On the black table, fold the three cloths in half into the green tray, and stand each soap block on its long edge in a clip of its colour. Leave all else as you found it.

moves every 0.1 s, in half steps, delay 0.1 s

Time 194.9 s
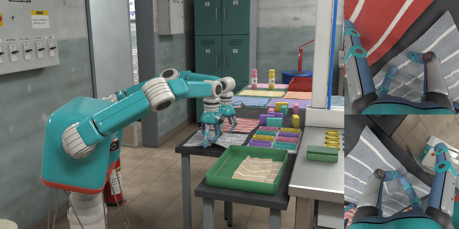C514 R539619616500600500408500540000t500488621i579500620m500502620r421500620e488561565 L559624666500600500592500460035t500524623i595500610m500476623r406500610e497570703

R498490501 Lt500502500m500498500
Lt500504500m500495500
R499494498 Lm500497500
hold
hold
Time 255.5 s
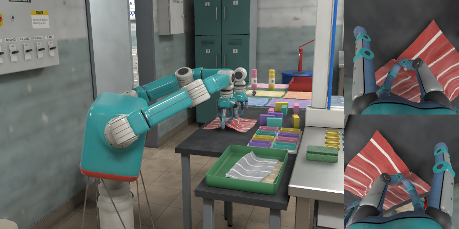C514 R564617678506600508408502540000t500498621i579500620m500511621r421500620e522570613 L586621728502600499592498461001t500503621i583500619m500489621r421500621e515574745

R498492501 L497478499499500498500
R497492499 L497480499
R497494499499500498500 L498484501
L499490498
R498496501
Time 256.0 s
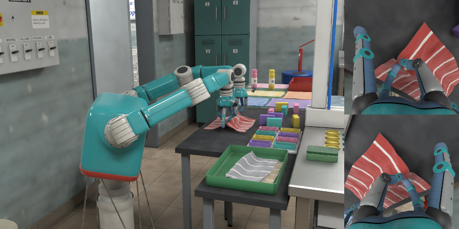C514 R564616678507599508408503540000t500498621i579500620m500511621r421500620e522569613 L586617728503600499592497461001t500503621i583500619m500489621r421500621e514572745

hold
hold
L498498501
R497492499 L498494501499500498500
R497486499499500498500 L497486499
R498476496500500496500 L497474497498500496500
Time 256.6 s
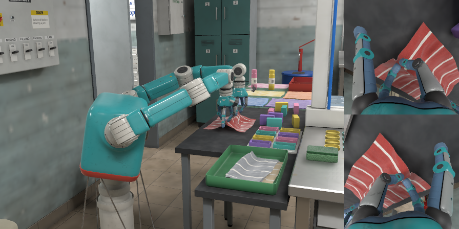C514 R564615678507599508408504540000t500498621i579500620m500511621r421500620e522569613 L586616728503600498592497461001t500503621i583500619m500489621r421500621e514572745

R498468495500500496500 L496466495499500494500
R496464495499500494500 L497462497499500494500
R497464497499500494500 L497462497498500495500t500497499
R498464495498500495500 L496462495498500495500
R498464495497500493500 L498460495497500493500
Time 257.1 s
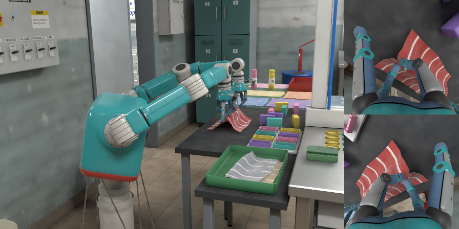C514 R564608677512599508409508540000t500498621i579500620m500511621r421500620e520564612 L585608727507600497592492461001t500503621i583500619m500488621r421500621e512568745

R497462493496502491500 L497458493496500491500m500504498
R496458491496502491500 L496458491496500491500
R498456490496500491500 L498456490496500491500
R498454490495500489500 L498454490496500491500
R501456487495500489500 L497454488495500489500
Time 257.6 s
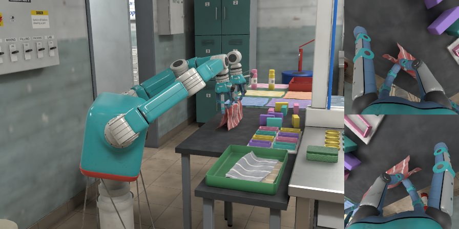C514 R564598675519598504410516540000t500498621i579500620m500511621r421500620e517559612 L585598725515599494591484461001t500502621i583500619m500488621r421500621e509563746

R504458483495498489500 L497456484495498489500
R510462478495494489500 L499462478497494488500
R517468475495492489500 L500468474497490488500e488476497
R520472471495490489500 L501474471497488488500
R523476468495488489500 L499476468497488488500
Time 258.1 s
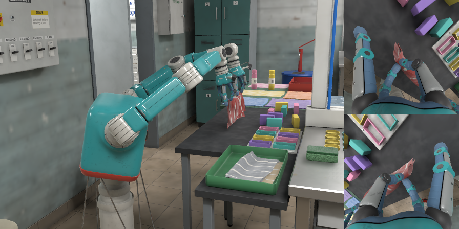C514 R566588670529596501411527536000t500498621i579500620m500511621r421500620e514554609 L586588720525596491590473466001t500502622i583500619m500488621r421500621e506558747

R530480463495486489500 L500478465498486490500
R533482461495484489500 L501480462500484489500
R534482459498482490500 L502482460500482489500
R536484458498482490500 L500484461500482489500
R537486460496482491500 L502486460500482489500
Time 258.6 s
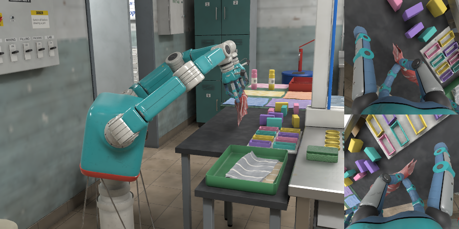C514 R575583660538592502410537522000t500498621i579500620m500511621r421500620e516552601 L586583711536593494591463479001t500502622i583500619m500488621r421500621e504553743

R537488460496484491500 L502488460498482490500
R537488460498482490500 L502490460499480492500
R538490457498482490500 L502490460500480491500
R536490458496482491500 L502490460500482489500
R537490460496482491500 L500490461500482489500
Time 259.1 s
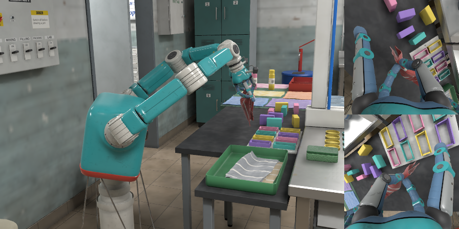C514 R586580649546589506411545506000t500498621i579500620m500511621r421500620e518553592 L588580700545590501589455496001t500502622i583500619m500488621r421500621e504550736

R537490460498482490500 L500490461500480491500
R536490458498482490500 L501490458500480491500
R537490460496482491500 L503492462499482492500
R536490462496484491500 L502492464499484492500
R531492467499486492500 L501492467499484492500
